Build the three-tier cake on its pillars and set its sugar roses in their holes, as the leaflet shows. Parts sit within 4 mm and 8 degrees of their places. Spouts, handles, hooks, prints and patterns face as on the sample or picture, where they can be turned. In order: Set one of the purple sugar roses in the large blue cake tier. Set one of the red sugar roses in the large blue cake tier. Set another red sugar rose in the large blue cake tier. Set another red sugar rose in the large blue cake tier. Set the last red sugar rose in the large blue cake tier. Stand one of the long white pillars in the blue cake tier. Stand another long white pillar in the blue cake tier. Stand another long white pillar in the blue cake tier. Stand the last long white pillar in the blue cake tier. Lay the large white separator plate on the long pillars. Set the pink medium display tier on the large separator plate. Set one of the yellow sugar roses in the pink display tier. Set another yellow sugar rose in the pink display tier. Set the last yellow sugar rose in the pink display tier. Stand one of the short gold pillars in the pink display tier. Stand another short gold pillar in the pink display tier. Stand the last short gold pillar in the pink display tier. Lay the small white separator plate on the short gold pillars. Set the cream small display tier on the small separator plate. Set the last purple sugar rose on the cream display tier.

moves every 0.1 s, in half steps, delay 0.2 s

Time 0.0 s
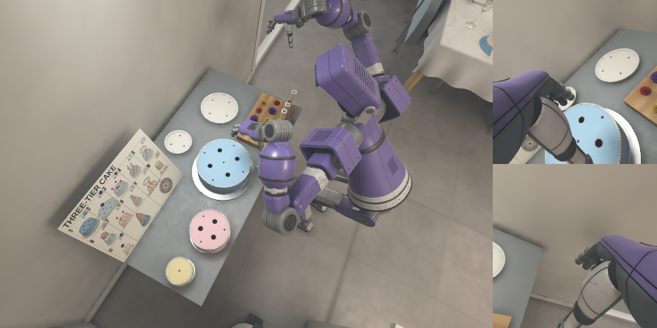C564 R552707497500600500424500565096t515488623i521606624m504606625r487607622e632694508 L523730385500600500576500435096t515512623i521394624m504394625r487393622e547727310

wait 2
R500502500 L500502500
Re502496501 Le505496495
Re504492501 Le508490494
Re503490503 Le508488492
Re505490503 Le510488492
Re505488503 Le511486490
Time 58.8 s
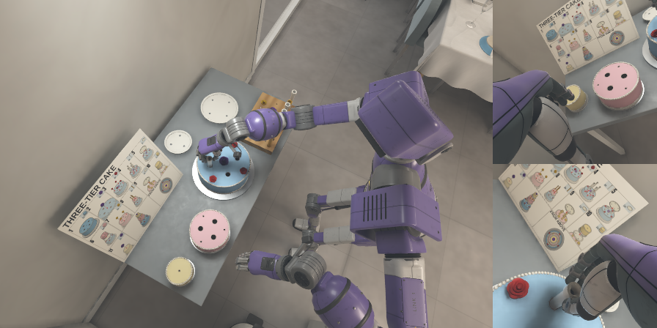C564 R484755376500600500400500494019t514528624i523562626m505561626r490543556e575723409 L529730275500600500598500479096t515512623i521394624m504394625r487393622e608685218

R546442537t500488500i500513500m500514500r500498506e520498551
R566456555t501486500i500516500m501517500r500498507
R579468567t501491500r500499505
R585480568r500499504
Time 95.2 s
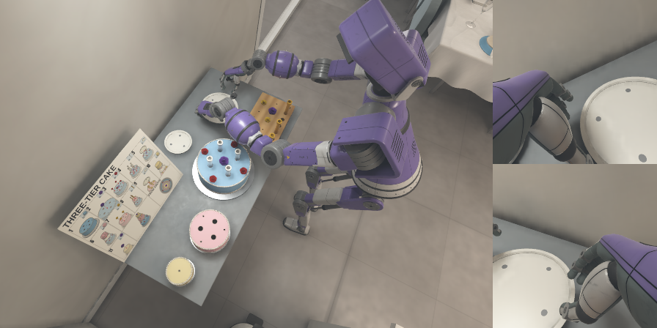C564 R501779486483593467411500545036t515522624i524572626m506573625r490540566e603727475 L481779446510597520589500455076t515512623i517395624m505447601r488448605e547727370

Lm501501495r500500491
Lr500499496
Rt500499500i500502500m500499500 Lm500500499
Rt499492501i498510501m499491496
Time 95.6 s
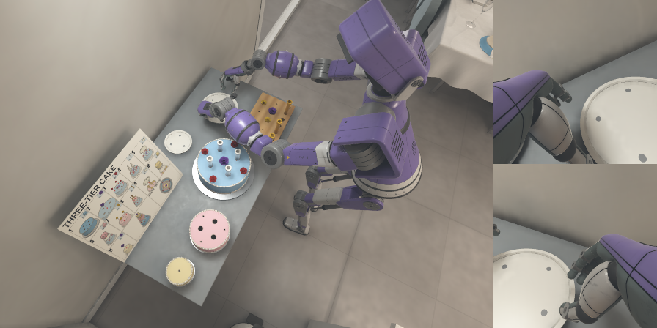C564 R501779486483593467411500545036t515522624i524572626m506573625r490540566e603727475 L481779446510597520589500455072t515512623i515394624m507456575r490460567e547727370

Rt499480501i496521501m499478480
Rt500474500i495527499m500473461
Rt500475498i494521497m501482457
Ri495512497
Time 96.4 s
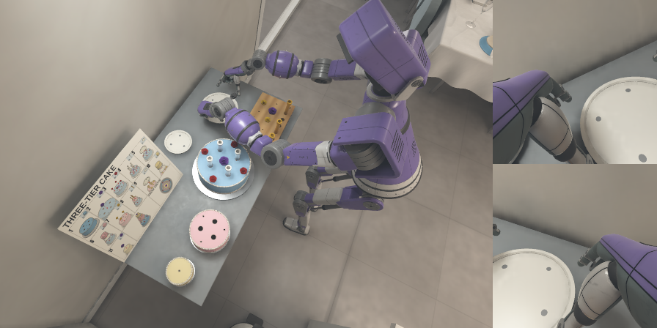C564 R501779486483593467411500545071t515489623i516605624m506543576r490540566e603727475 L481779446510597520589500455072t515512623i515394624m506456574r490460566e547727370

R498526501m500500499 L501528502
R497538503 L501540504
R499544504 L499542504
R499540502 L499540502
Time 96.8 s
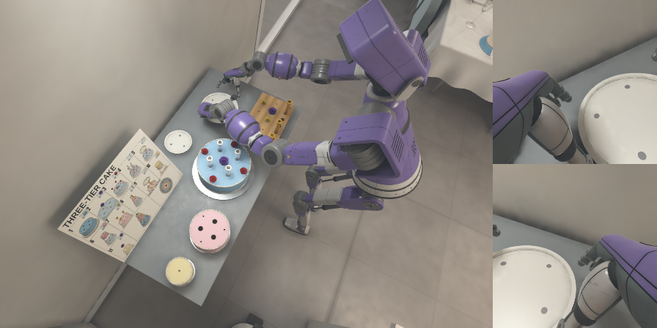C564 R500784486483593466411500545071t515488623i516606624m506543574r490540566e602727473 L481784447510597520589500455072t515512623i515394624m506456574r490460566e548727371

R498534499 L500536500
R500524500 L500524500
R500512500
hold
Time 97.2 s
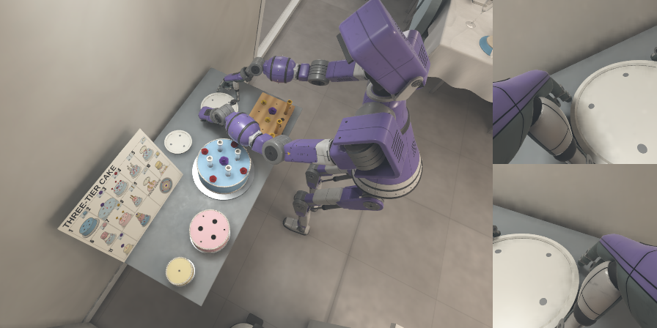C564 R500790486483593466411500545071t515488623i516606624m506543574r490540566e599727471 L481791447510597520589500455072t515512623i515394624m506456574r490460566e549726374

R500500500 L500500500
hold
Rt500509501i499496501 L501500502t500495501i500504501
R497500495 L502500507
R496500493i500493502 L504500509t500496501i500505501
R496500493t501500500i500492501 L504500509t500493501i500504501
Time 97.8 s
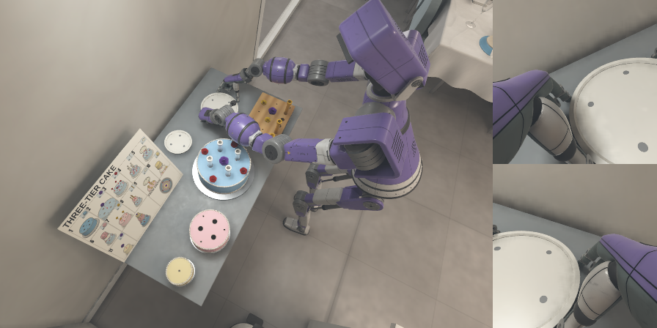C564 R500791486483593467411500545065t515493624i515603624m506543574r490540566e598727470 L481791447510597520590500455068t515509624i515397625m506456574r490460566e549726375

R496500493 L504500507i500503501
L504500507
R498490493i502494501 L505490505t503494501
R498474493i502493501 L503474505
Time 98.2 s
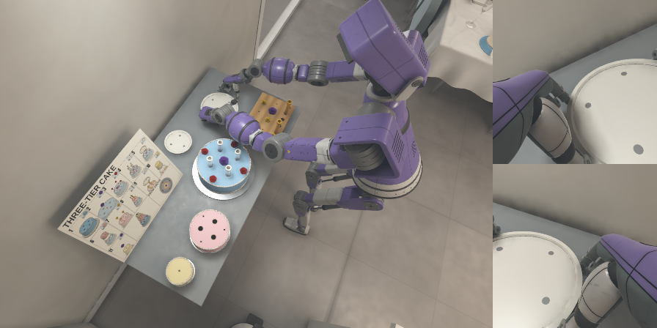C564 R500791485483593467411500545063t513493624i513598625m506543574r490540566e598726470 L481791448510597520590500456064t512506624i514398624m506456574r490460566e549725376

R499454489 L502454499t504494501
R501438480i502493501 L502438492502502501500t504494501
R504428464498504499500 L502428478502504501500t504493501
R509422444498506499500i502493501 L502420461500508500500
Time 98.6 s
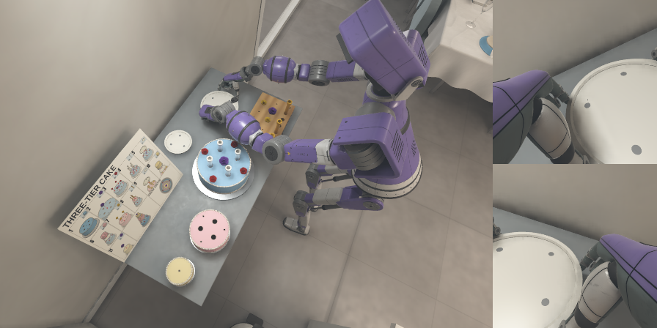C564 R500786485483593467411500545063t513492623i513597625m506543574r490540566e601727472 L482786448510597520589500455064t511506624i513398624m506456574r490460566e549727373

R510422430499508502500 L502420447501510498500t505493501e483502433
R512424423499508502500e517516492 L504424439501510498500t505493501
R512430416498508499500i503493501 L505430435501510498500t505493501
R513432414498508499500 L504432433501510498500t505493501
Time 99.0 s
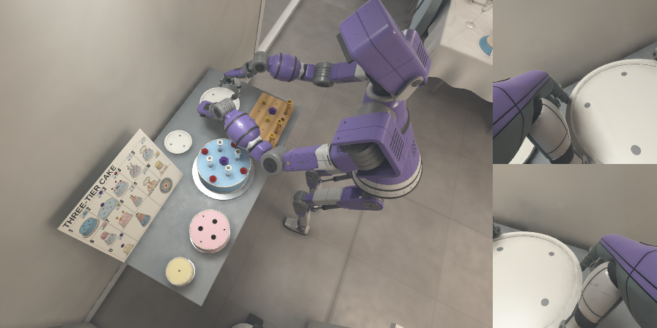C564 R502768474481593469414499551062t513492623i512596625m506543574r490540566e607732472 L482768438511598519587500450062t510504623i514397624m506456574r490460566e546729357

R514438409498508499500 L505436429501512498500
R513440404498508499500i503492501e485504479 L506440425500512500500
R513444404498510499500e478488498 L504446424502512501500
R514448400498510499500e471480500 L504450422501512498500
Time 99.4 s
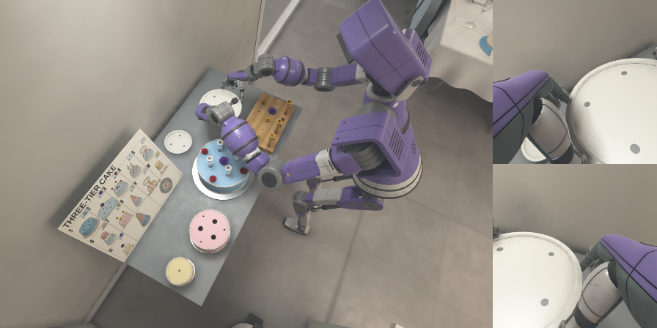C564 R505754457479593470418500557062t513492623i513595624m506543574r490540566e606734467 L482754422512598518583500444061t510502624i514397624m506456574r490460566e543727343

R515454398498508499500e465478493 L505452419501512498500t505496501
R516458395500508500500i503492501e462486473 L506458415501512498500t505494501i501508502m500500499r500500499
R514464392500508500500i502492501e462494450 L507464413501510498500t505492502i501510503m500500497r500500497
R514470392498508499500i502492501e463500436 L509472413501510498500
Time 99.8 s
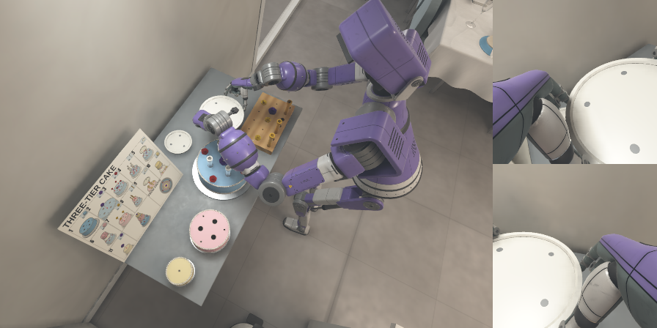C564 R507745440477593471422500563062t513492623i513595624m506543574r490540566e602731467 L482745407513598517578500438061t510502624i514397624m506456574r490460566e543724333

R515478388498508501500i502492501e465500429 L508478409501512498500m500500497r500500497
R515488388499508502500e465492439 L508490409501512498500i502508502m500500497r500500497
R514502388500508500500e461478454 L508504409500510500500
R511518395498506499500i503492501e459470466 L509522413500510500500m500500497r500499497
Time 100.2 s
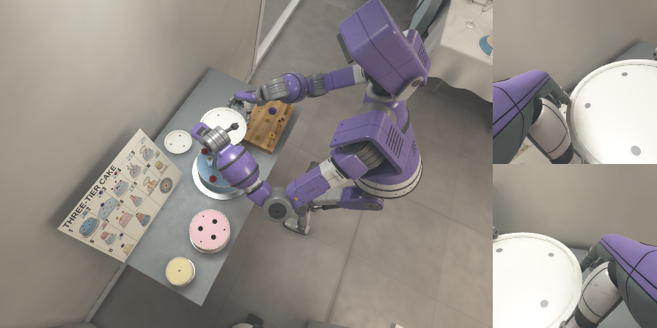C564 R511739415474593473428500569062t513491623i512594624m506543574r490540566e592730452 L483739385515597516573500431061t509504624i513400625m506456571r490460563e547720314

R509532420498504499500e470474480 L509534436501508498500
R505540452e483484493 L507542465
R502532478t503508502i503494501e493492502 L506534487
R500516492t502511502i503491501m500500497r500500497e497496503
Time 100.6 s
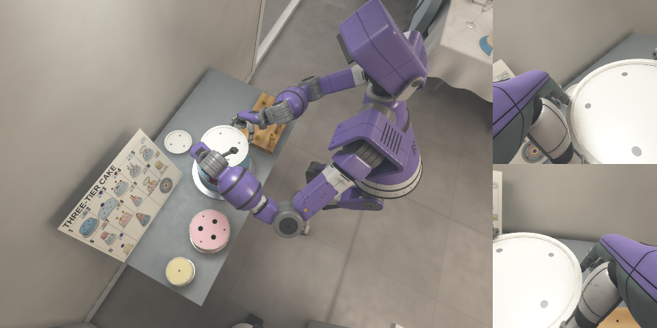C564 R514744397473593475432500573062t513491623i512593624m506543574r490540566e586725448 L484744368516597516569501427060t509504624i513400625m506456567r490459559e553719306

R497502495
Rm500500497r500500497
R497498495499500502500m500500497r500500497
hold
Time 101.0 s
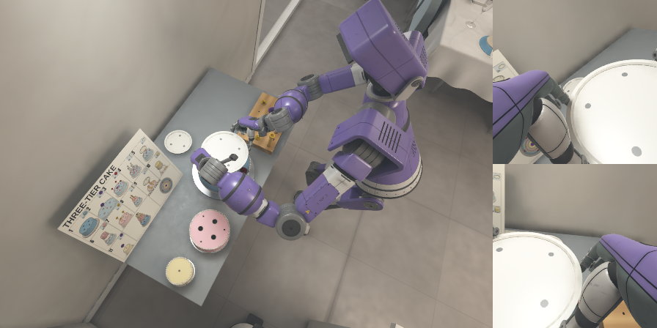C564 R514747395473593475432500573060t512494624i512593624m506544571r490540563e586725448 L484747367516597516569500427060t509503624i513400625m506456567r490459559e553720305

Rt504508502m500500497r500501497
R497504497500496500500 L505506503500500500500
R496512501498494501500e500496515 L505514503498496499500
R496518501498494501500m500501498r500501499e499494520 L507518506
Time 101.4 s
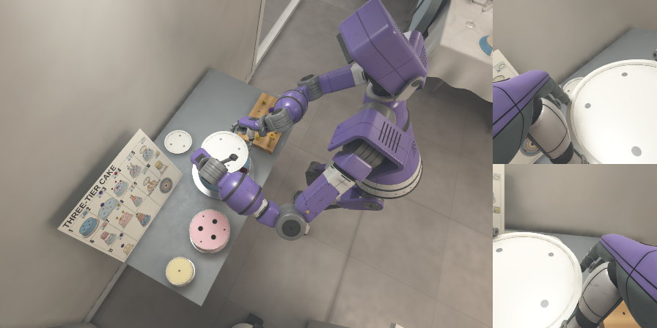C564 R514748395473593475432500573060t511494624i512593624m506544568r490541560e586725448 L484747367516598515569500427060t509503624i513400625m506456567r490459559e554720305

R496520499e498492516 L505520505498498499500
R497520497498496499500e497494510 L505520503
R497516497e497494510 L505520503
R497512495e497494505 L505518505501500498500
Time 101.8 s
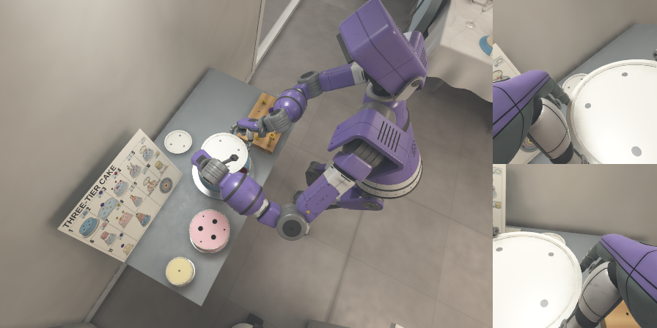C564 R513752396474593473430501571060t512494624i512593624m506545566r490542559e586724452 L484751367515598514571500429060t509503624i513400625m506456567r490459559e555721305

R497506495
hold
hold
R502500499t504506502i503493502m500499501r500500501 L500502500t506493501i502506501
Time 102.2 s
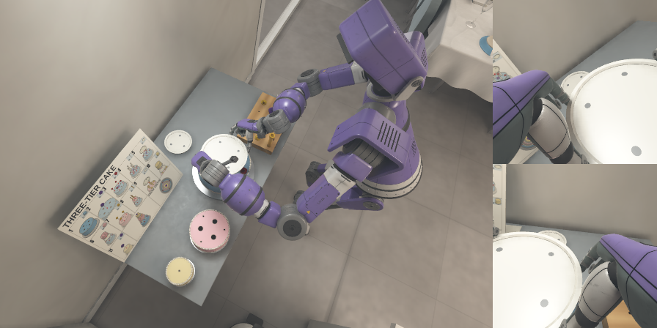C564 R513754396474593473430501571060t512494624i512593624m506545566r490542559e586723453 L485753367516598515571499429060t509503624i513400625m506456567r490459559e555722306

R507500504t504501501i503501502m500499504r500499503 L495502497t506500501i502501501m500500502r500501503
R510498509t503495499i503509500m500500506r500498506 L492500492t506507500i502495499m500500506r500501505
R511494511t501493498i501512498m500500506r500498506 L490494491t504510499i501493498m500500506r500501506
R510476511m500500505 L490474491t502508498m500500505
R506456508r500500502 L492456492
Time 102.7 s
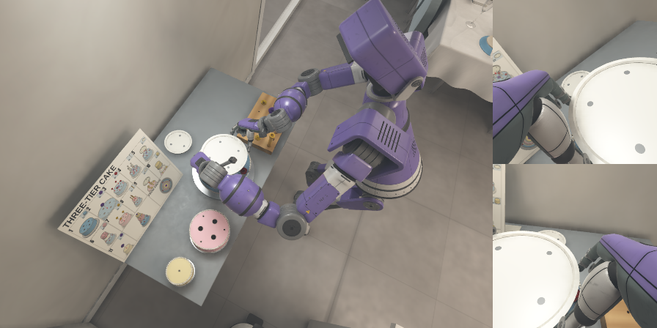C564 R515753397474592472429501571061t515494625i515596626m506544570r490541562e587724454 L483753366516598515571499429062t513505625i515399625m506456570r490460562e555721306

R503448503i500501500m500500501 L495448495
R502454501e485480502 L501454498
R500472500e489484503 L500470500
hold
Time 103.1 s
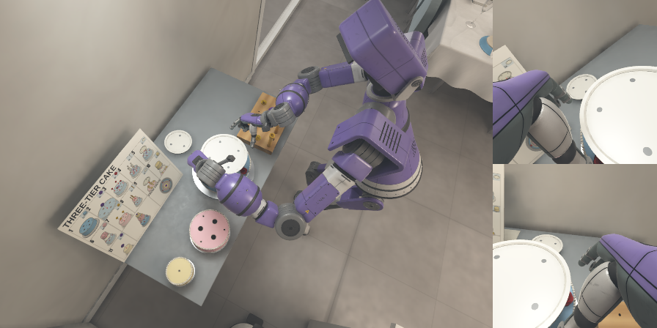C564 R516744399474592472429501571072t515488623i515606623m506544574r490540566e585721456 L482744364516598515571499429071t515512623i515397625m506456575r490460566e552717305

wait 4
L499500502
hold
hold
hold
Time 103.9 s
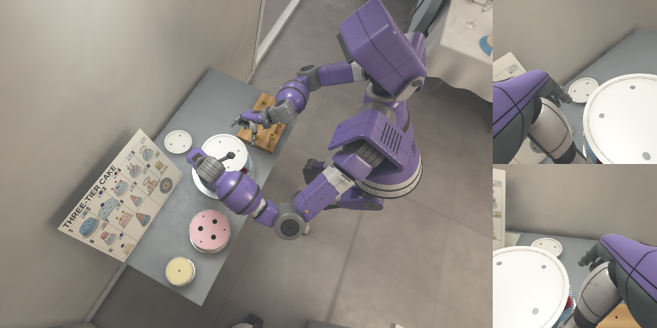C564 R516742399474592472429501571071t515488623i515605624m506544574r490540566e584720456 L482742364516598515571499429071t515512623i515397625m506456575r490460566e551717305

hold
B499503502
B497508507
B494515513
B491521519
B489526523
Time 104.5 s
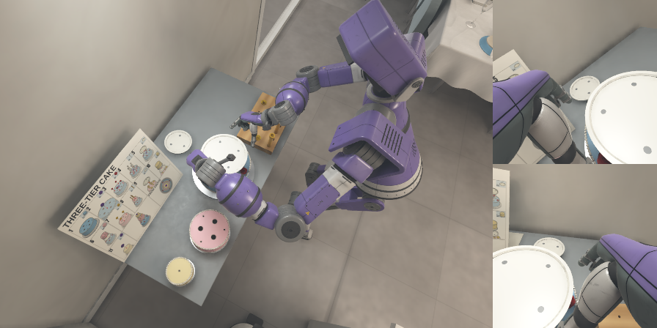C564 R516742395474592472428501570071t515488623i515605624m506544574r490540566e583720454 L482742361516598515571499430071t515512623i515397624m506456575r490460566e552717303

B488530526
B487533528
B486534530
B486534530
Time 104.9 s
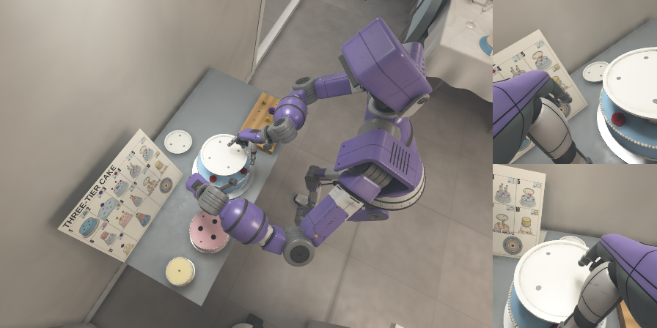C564 R515742374476592470424501564071t515488623i515605624m506544574r490540566e578720439 L483741337515598516576499435071t515512623i515397624m506456575r490460566e557717286

B486534530
B487532528
B488529525
B490525522
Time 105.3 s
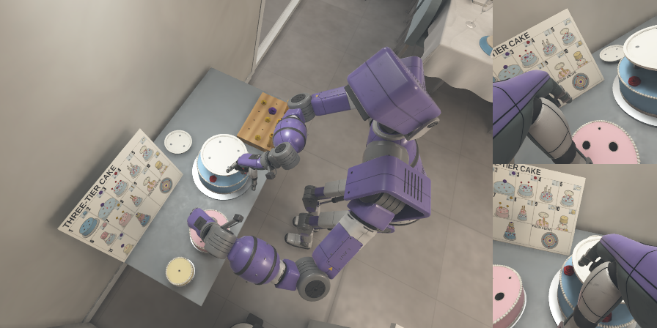C564 R515742343479593468417501556071t515488623i515605624m506544574r490540566e572720413 L488742303513598518582499443071t515512623i515396624m506456575r490460566e567717258

B492520518
B494514513
B497508507
hold
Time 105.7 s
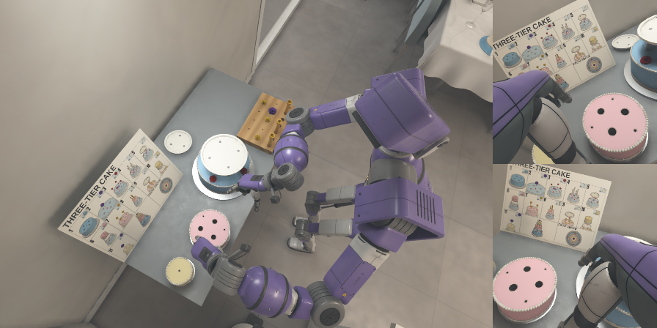C564 R517742327481593467414501552071t515488623i515605624m506544574r490540566e569720399 L492742285512598518585499448071t515512623i515396624m506456575r490460566e574717244

hold
hold
hold
hold
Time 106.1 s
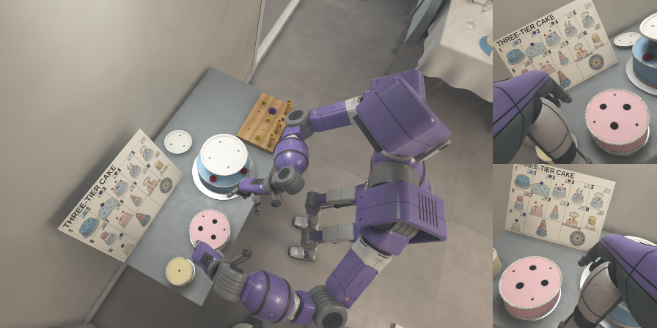C564 R517742326481592467414501551071t515488623i515605624m506544574r490540566e569720398 L492742284512598518586499448071t515512623i515396624m506456575r490460566e574717243

R498502499 L500502500
R483510502502496501500 L496512507500494500500
R465518501502490499500 L490526514502488501500
R443530503504480499500 L486538521504480499500
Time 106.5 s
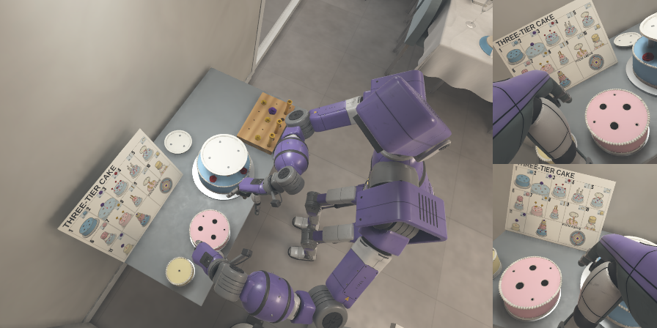C564 R517742326481592467414501551071t515488623i515605624m506544574r490540566e569720398 L492742284512598518586499449071t515512623i515396624m506456575r490460566e574717244

R429540504506472500500 L484546523504472499500
R425546503509468498500 L485552525504468499500
R427548503509466498500e484476498 L486552523504468499500
R431554502508466500500e486478492 L488554522504468499500
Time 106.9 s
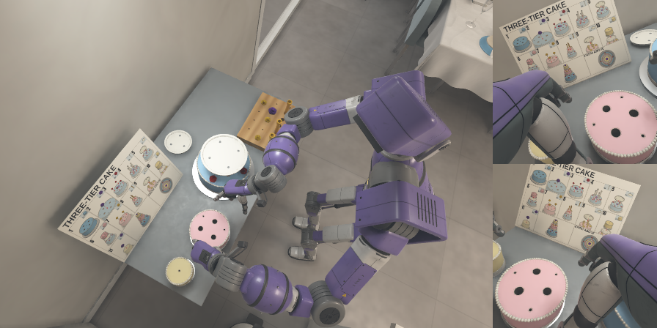C564 R502751327489595469406500533071t515488623i515605624m506544574r490540566e567717399 L488752290508597523594500467071t515512623i515396624m506456575r490460566e576723248

R439558502506470500500e490486483 L489554518504470501500
R462554502504480499500e492490483 L493550512502480501500
R483542502502490501500e493490494 L497538505500490500500
R496524499e496494499 L500520500
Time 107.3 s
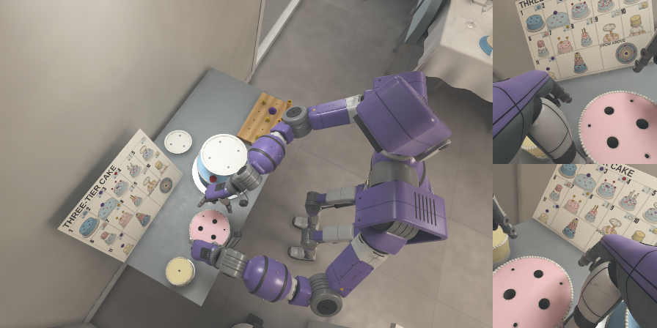C564 R490763327497596473401501513071t515488623i515605624m506544574r490540566e565713396 L486764294504596527599500487071t515512623i515396624m506456575r490460566e578730254

hold
L500500500
hold
hold
hold
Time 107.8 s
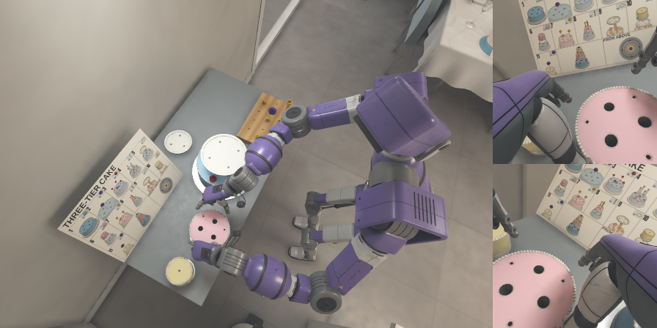C564 R490766327497596473401500512071t515488623i515605624m506544574r490540566e564712396 L486766294503596527599500489071t515512623i515396624m506456575r490460566e579731254

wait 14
R500518500e499498498 L500518500
R498534501e497496495 L499534502
R498542501e503504490 L501542502
R499542502e507512488 L500542500
R502538501e507514488 L500538500
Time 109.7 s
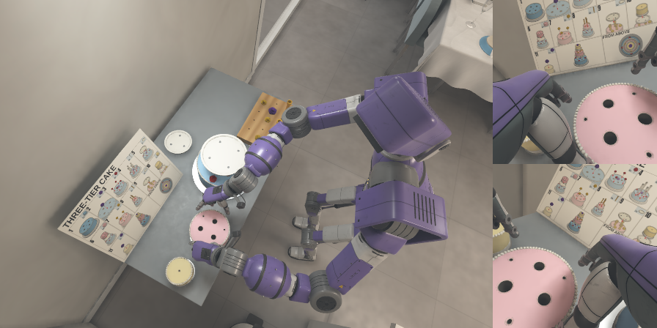C564 R489771327497596473401500511071t515488623i515605624m506544574r490540566e564712395 L486771294503596527599500489071t515512623i515396624m506456575r490460566e579732256

R500532500 L500532500
R500518500 L500518500
hold
hold
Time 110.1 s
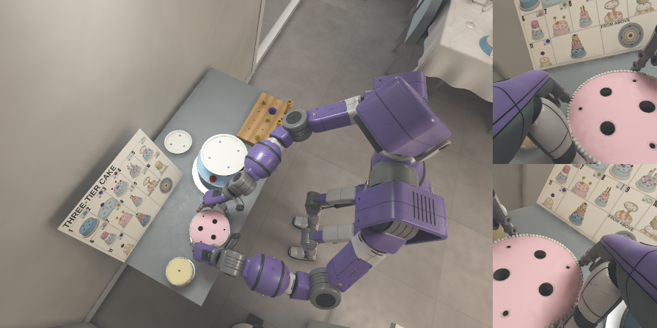C564 R490778327497596473401500512071t515488623i515605624m506544574r490540566e565715392 L486778294503596527599500489071t515512623i515396624m506456575r490460566e580733257

hold
hold
R499500496t500511502i500496502 L501500504t500489502i500505501
R498500491 L501500511
R499500487t500510501i500495501 L501500513t499490501i500502500
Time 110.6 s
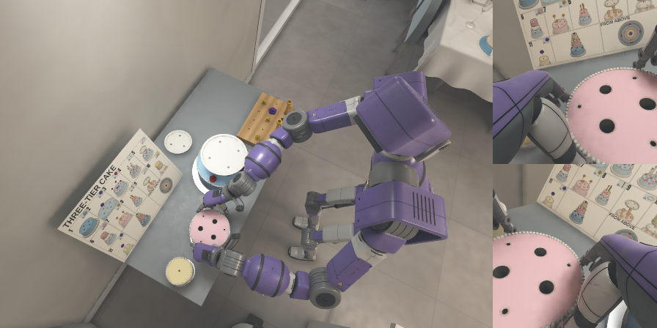C564 R489778327497596473401500512069t515490623i515604624m506544574r490540566e565715392 L486779294503596527599500489068t515510623i515397625m506456575r490460566e580734258

R499500487t503506502 L502500515t501495502i501502501m500500499
Rt504509502i501493502m500500497r500500497 L501502513502502501500t503491502i502506502m500500497r500500498
R501498490t505510502i502493502 L501498511t505491502i503507502r500500497
R503484490m500500497r500500497 L502484509m500500497
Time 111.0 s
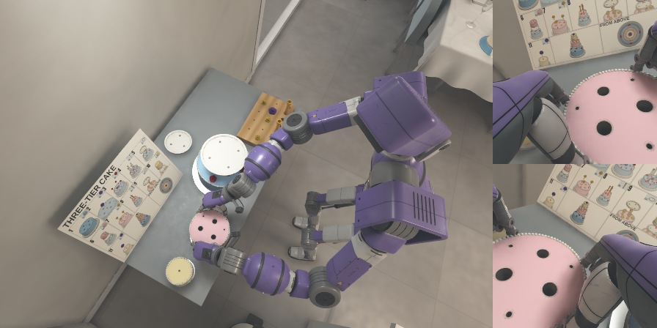C564 R489778326497596473401500512065t512492623i513601625m506544574r490540566e565714391 L486778296503596527599500489064t512507624i512400625m506456573r490460565e580734258

R503464490m500500497r500500497 L502464509m500500497r500500497
R503442490 L499442510
R506426493498502499500t506510502i502497501m500500497r500500497e484468523 L500426515502504501500t506492502m500500497r500500497
R508414502498506499500e479456532 L500414525502508501500
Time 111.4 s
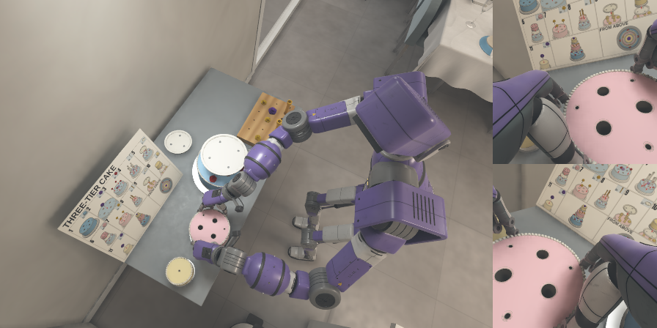C564 R489772327497596473401500512063t511494624i513599625m506544570r490540561e564713393 L486772296503596527599500489062t511505624i513400625m506456570r490460562e579733257

R511406513498508499500m500500497r500501498e483456539 L499408535500512500500t507492502i502506502m500500497r500499497
R514408524500510500500e489462542 L500408546500514500500
R517410536500510500500t507510502m500500497r500501498e493466548 L501410556502514501500i502507502m500500497
R519418546498510499500e498470553 L505418568502514501500m500499498r500499499
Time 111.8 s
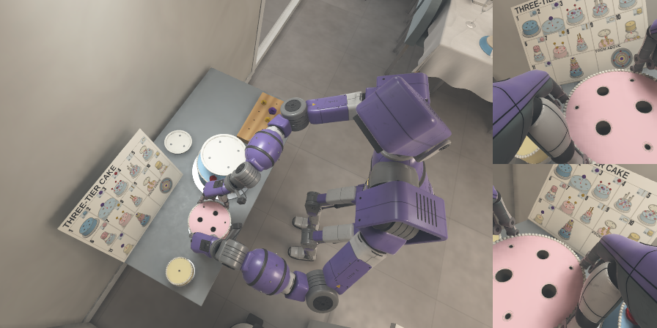C564 R491754331494596474402499519063t511494624i513599625m506544566r490541559e561704402 L486754301505596526598500482062t511505624i512399625m506456566r490459558e573728255

R519424553498510499500e502470554 L505424574502514501500
R519430559498512499500e506472555 L505432580502514499500
R520436563498512499500e510474556 L508436585502516499500t508493502
R521440570500512500500e514476557 L509440591502516501500
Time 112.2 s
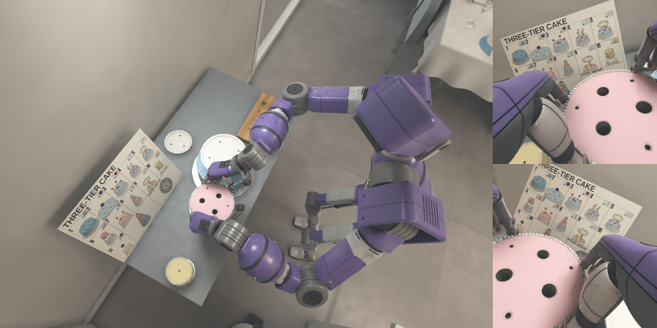C564 R495738344492596474404500528062t511494624i513600625m506544564r490541558e562698415 L486738314507596526596500473062t511505624i512400625m506455564r490458557e564724261

R520446572500512500500e518478557 L510446594502514501500
R520452574500512500500t508510502i502497501m500501500r500501500e522478558 L510452596500514500500
R519456576498512499500e526480557 L510456600500516500500
R521464582498512499500e532482558 L511462604502516501500
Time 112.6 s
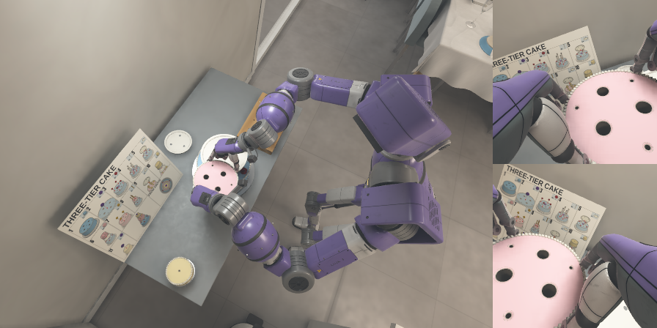C564 R498728359489596475407499537062t511494624i513600625m506544564r490541557e565695425 L488728330510596525593500464063t511505624i512400625m506455564r490458557e557722268

R521470582500512500500 L513470605502514501500
R521480584500512500500 L515482607502514501500
R519496582500510500500 L514496603502512501500
R516522571500510500500 L512522592502512501500
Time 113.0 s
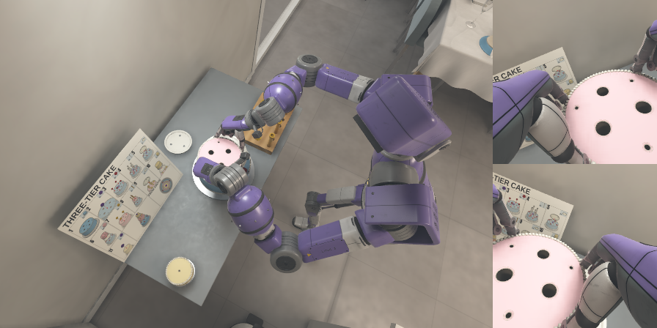C564 R503721378487596476411499546063t511494624i512600625m506545564r490542557e572691438 L489721350512596524589500455063t511505624i511400625m506455564r490458557e549717281

R512544555498510499500 L511544575502512501500
R507550529e526516519 L508550548
R502544507 L505544526
R499524496 L505524512
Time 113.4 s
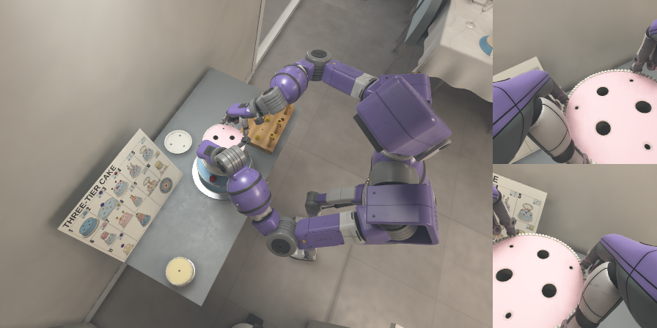C564 R507729394486596477415500552063t511494624i512600625m506545564r490542557e584694449 L491729367514596523585500448063t511505624i511400625m506455564r490458557e548719294

hold
hold
R500508492 L506510508501500498500
R500518492500498500500 L509520506
